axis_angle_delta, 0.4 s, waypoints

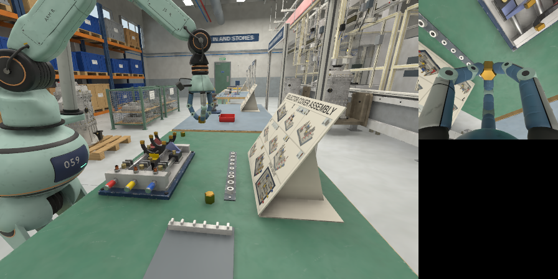R 513 160 987, 1 0 -100, -34 94 0, 18, tips 0 -16 146, 14 8 146, -14 9 146. Base. Camera 646 -556 1120, -14 95 -29, 99 14 -2

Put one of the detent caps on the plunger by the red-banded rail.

position: -10.0 -10.7 -1.8; rotation: -0.01 0.04 1.00 15.8; gripper: 0.3; thumb: 0.0 2.3 -1.3; index: -2.7 -1.5 -1.9; middle: 2.9 -1.8 -2.1
base: 0.0 0.0 0.0
